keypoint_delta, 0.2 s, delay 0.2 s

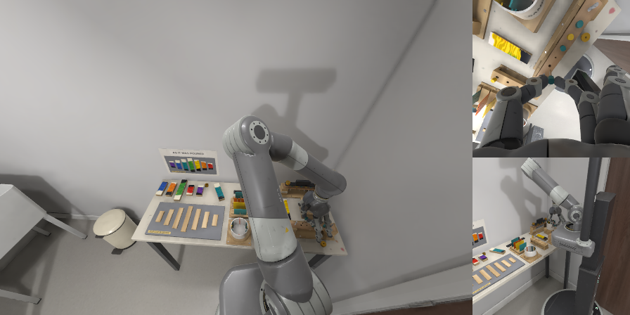R 349 740 375, -1 100 0, 46 0 -89, 9, tips 0 -17 175, 30 108 170, 0 15 177, -30 101 174. Base. Camera 922, 0 67 74, 100 0 0

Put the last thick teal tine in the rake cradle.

R498507499507501493498501508t500507497i500501499m500489496r500499501 B500500500
